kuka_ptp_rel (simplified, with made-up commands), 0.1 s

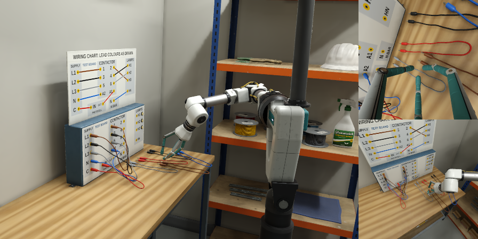R joints 87 90 -95 122 -126 61 65, 502 -439 916, 55 -18 -82, -75 33 -57, 27, tips 0 -20 199, 18 10 200, -17 10 199. Torso joints 362. Base. Camera 269 1229 1525, 10 -97 -24, -99 -11 5

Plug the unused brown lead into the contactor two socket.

PTP_REL {A1 -0.11, A2 0.09, A3 -0.01, A4 0.03, A5 -0.08, A6 -0.11, A7 0.02}
GRIP(27.0)
